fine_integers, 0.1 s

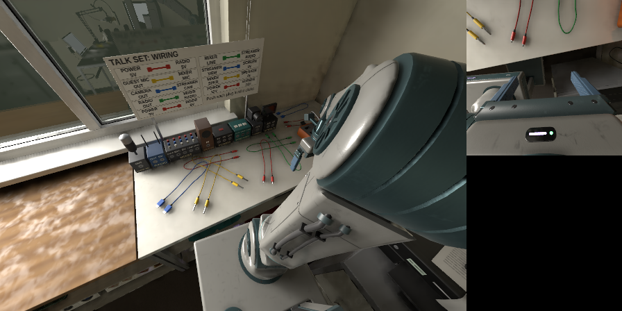R 247 -246 190, 0 0 -100, 0 -100 0, 110. Base. Camera -3 125 638, 62 -21 -75, -32 -95 0
24741,-24583,18950,31412,-3,4,11000,0,0,0

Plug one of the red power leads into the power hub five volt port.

24753,-24582,16681,31415,-3,-7,11000,16,0,6
